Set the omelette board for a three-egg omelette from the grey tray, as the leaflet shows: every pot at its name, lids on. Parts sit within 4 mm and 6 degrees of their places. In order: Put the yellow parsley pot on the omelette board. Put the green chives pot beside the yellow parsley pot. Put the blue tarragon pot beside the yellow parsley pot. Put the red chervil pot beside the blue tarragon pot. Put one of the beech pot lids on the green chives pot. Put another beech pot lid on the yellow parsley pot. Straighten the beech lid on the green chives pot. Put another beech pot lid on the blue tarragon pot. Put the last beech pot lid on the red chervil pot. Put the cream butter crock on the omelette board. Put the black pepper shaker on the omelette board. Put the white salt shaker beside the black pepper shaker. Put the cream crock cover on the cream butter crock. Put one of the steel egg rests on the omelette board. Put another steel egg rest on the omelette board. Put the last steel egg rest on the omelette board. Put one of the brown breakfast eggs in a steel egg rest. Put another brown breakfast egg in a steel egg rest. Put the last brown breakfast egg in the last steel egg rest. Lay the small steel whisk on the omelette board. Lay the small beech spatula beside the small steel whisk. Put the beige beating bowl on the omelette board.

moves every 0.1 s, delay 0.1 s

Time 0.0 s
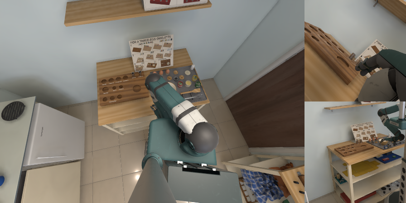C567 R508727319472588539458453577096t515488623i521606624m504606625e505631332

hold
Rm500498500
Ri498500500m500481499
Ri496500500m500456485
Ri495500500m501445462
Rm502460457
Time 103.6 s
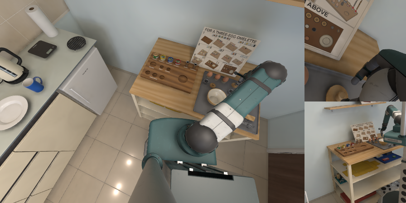C567 R681703379500600500576500565019t516523624i515571626m507544574e612591315

R500514500
R500510499
hold
hold
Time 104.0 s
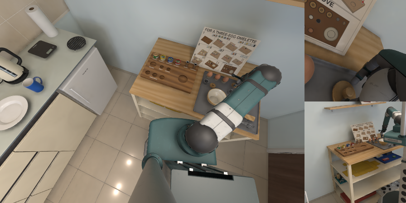C567 R681710379500600500576500565019t516523624i515571626m507544574e613596315

R500500500
hold
Rt500505500i500494500
hold
Rt499505500i500494500
Rt499505500i500493500
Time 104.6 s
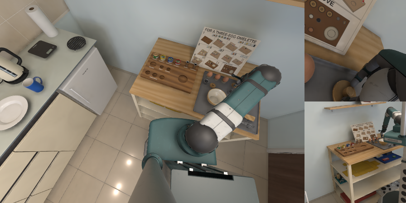C567 R681710379500600500576500565014t516527625i515567626m507544574e613596315

Ri500493500
Rt500504500i501493500
Rt500505500i501493500
Rt501502499i501496499
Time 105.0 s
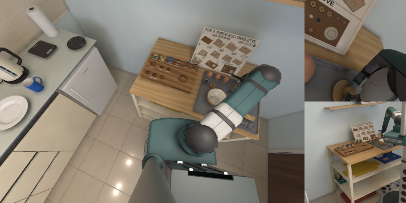C567 R681710379500600500576500565005t515531625i516559626m507544574e613596315

Rt501507498i501492497m500500499
Rt501513496i502488495m500500497
Rt501514496i502487495
Rt501515495i502487495m500500497
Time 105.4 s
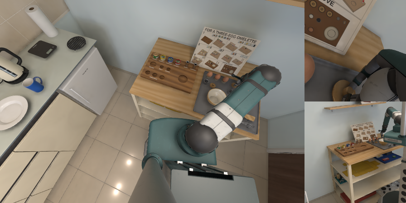C567 R681710379500600500576500565004t515532624i516557626m507544572e613596315

Rm500500497
Rt501510497i501491497m500500497
Rt501506499i501494498m500500497
R500499500m500500497
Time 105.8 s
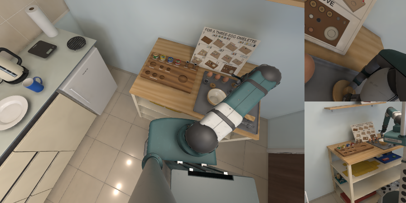C567 R681710379500600500576500565003t515532624i516558626m507544568e613596315

R500493500m500500497
R499485500
R497474501
R493466504500499500500
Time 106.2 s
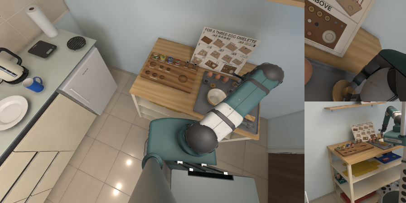C567 R680705379500600500576500565004t515532625i516558626m507544565e612594315

R481464509500497500500
R469467515499494500500
R459477520499493500500t502508498i501493498
R454486522500492500500t502509497i501492497
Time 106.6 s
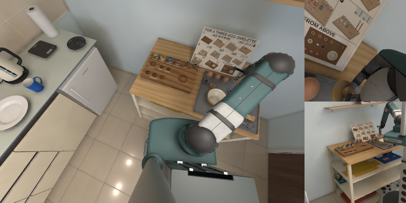C567 R671691383500600500572500570004t515532625i516558626m507544565e607581315

R452491523500492501500t502508498i501493498m500501499
R452492523500492501500t501507498
R451493524500491500500
R450493524500491500500
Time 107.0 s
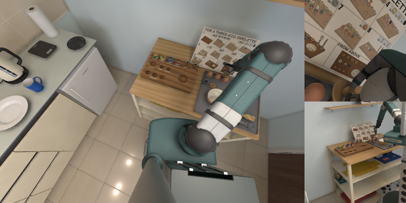C567 R651687392500600500563500578004t515532624i516558626m507545564e598573319

R450493524500491501500
R451493523500491501500t501508498i501492498
R451492523500491500500t501509497i501490497
R451492523500491500500t502511497i502489496m500500499
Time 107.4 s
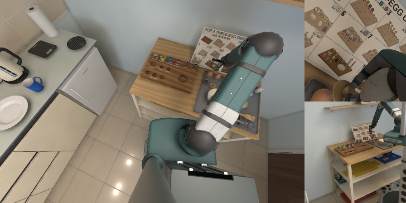C567 R630684402500600500552500586004t515532624i516558626m507545564e588568323

R450493524500490500500t501509498i501490497
R450494524500490500500t501508498i501492497
R450495523500491501500t501508498i501493498
R450496523500491501500m500500501
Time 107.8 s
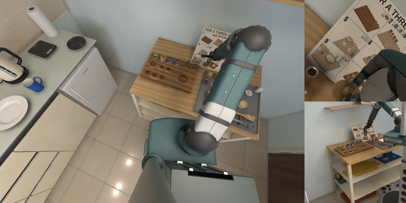C567 R612682410501600500540500591004t515532624i516558626m507545564e578566326

R450497524500491500500t501507498i501494498
R450499524500491500500i501493498
R449501523500491500500
R449502523500491500500
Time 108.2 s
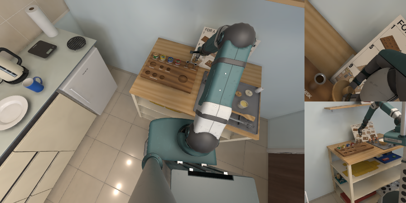C567 R589680421500600500526500597004t515532624i516558626m507545564e569567330

R450503523500491500500m500499501
R450505523500491500500
R450507522500492500500i501492497
R450509522501492501500
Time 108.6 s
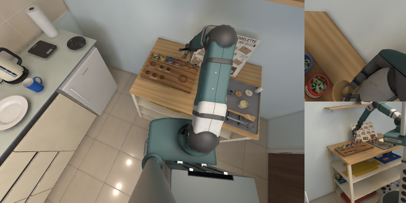C567 R568682431501600499513501599004t515532624i516558626m507544565e560571335

R451510522501492500500
R451511522501492500500t501508498i501493498
R452512522500493500500
R453513521500493500500
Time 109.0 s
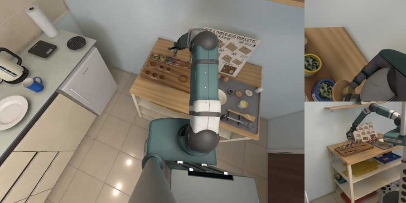C567 R548687440500600500501500600004t515532624i516558626m507544565e551580340

R457514519501494500500t501509498i501491498m500500499
R464513516501495500500t501510498i502490497m500501498
R474509512501496500500t501511497i502488496
R483506507t501510497i502489496
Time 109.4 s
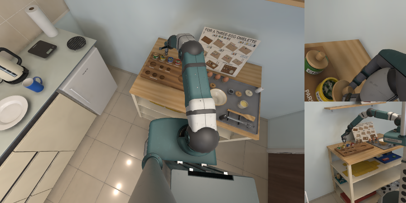C567 R531692448500600499492501600004t515533625i516558626m507545564e543593344

R492503503t501506498i501493498
R497501501500500500500m500500501
Rt501507498i501494498
hold
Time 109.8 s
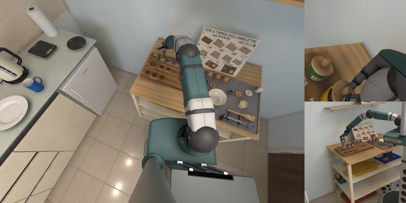C567 R528694449500600500491500600005t515532624i516558626m507545564e541597345

hold
R500502500501500500500
R500504499
R500505499501500500500
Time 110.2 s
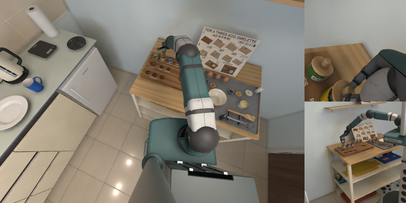C567 R528694449500600501491500600004t515532624i516558626m507545564e541597345

R500505499502500500500
R500506500
R500506500
R501506500
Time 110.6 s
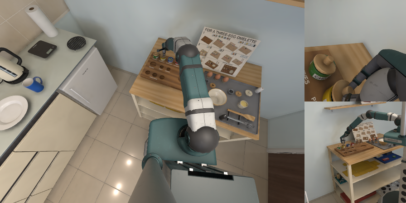C567 R528697449500600502490498600004t515532624i516558626m507545564e541598345

R501506499
R500506499
R500504500
hold
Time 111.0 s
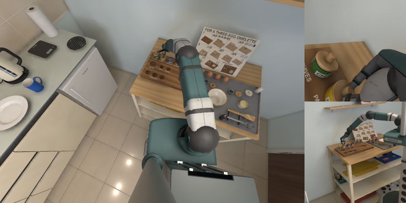C567 R528699449500600502490498600004t515532624i516558626m507545564e541599345

hold
R500500500t501506498m500499501
R500499500t500503499i500497499
Rt500499500i500501500m500501500
R500498500t500498500i500503500m500501499
R500498500t500496500i500504500
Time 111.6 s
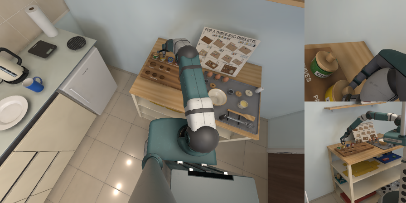C567 R528699449500600502490498600006t515531624i516559626m507545565e541600345

R500497500t500489500i499513499m500499503
R500495500t500492500i499511500m500499505
R500491500t500496500i499507500m499501504
R497483501500501501500i500501500m499500505
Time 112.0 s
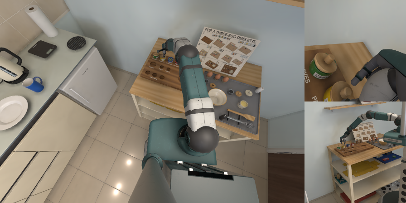C567 R528697449500600502490498600020t515522624i515571626m507544568e541599345

R494476502500504503500t500501500m500498504
R489478503500507507500m500499504
R484484505500510510500
R482490506499511511500m500500502
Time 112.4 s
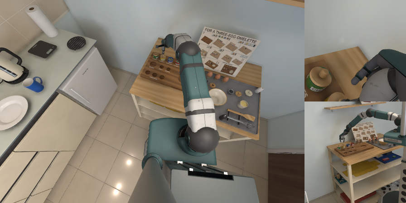C567 R524688450493600503498497600019t515523624i515571625m506543573e540593344

R482492506499511510500
R484494505499510509500
R487495504500508508500
R491497502500506506500
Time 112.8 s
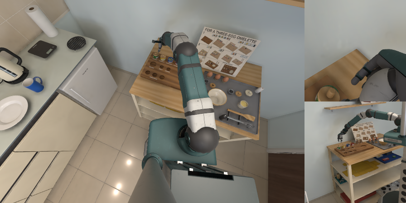C567 R517685452480598503512499599019t515523624i515571625m507543574e538594344

R494498502500504504500
hold
R499499500
hold
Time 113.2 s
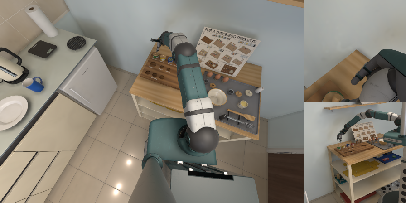C567 R514685453475597504519500598019t515523624i515571625m507543574e537595344

hold
R499505501
R497510503
R495517504500499500500
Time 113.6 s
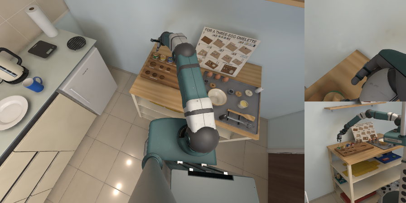C567 R513686453474597505518500598019t515523624i515571625m507543574e537595344

R494522504
R496523503
R498519502
R499514501
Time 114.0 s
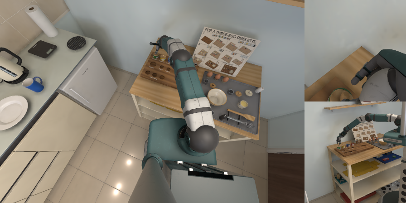C567 R512693455475597504518501598019t515523624i515571625m507543574e536605345

R500509500
R500505500
hold
hold
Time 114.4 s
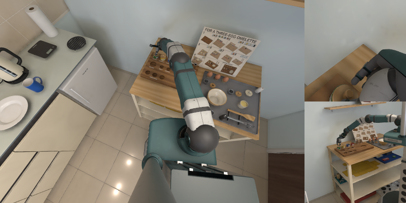C567 R511698455474597504518500598019t515523624i515571625m507543574e536609345

hold
Rt500505500i500495500
hold
Ri500495500
Rt500504500i500494500
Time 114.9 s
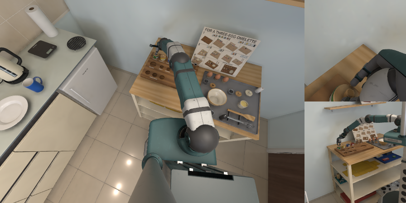C567 R511698455474597504518500598013t515527624i515567626m507543574e536609345

Rt500504500i500495500
Rt499504500i500494500
Rt500504500i501494500
Rt500499500i501494500
